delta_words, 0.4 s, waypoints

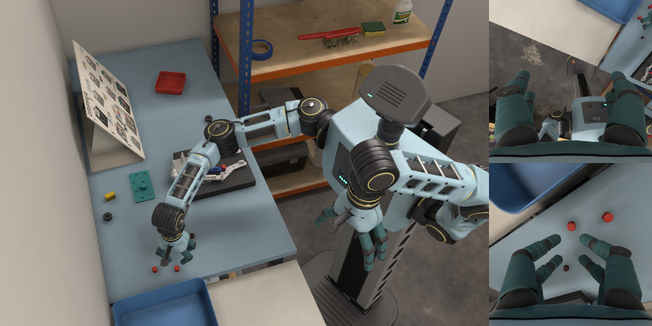R -170 1313 760, 3 100 8, -98 1 19, 25, tips 18 -21 131, 19 21 131, -19 21 131, -19 -21 131. L 226 843 529, 0 100 0, -65 0 76, 112, tips 19 66 131, 19 -66 131, -19 -66 131, -19 66 131. Base. Camera 1375, 2 76 65, 100 -2 0

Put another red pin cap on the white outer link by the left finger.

R left 2 down 37 tipleft 1 open 1i500500500m500500500r500500500 L right 0 tipaway 0 B500500500
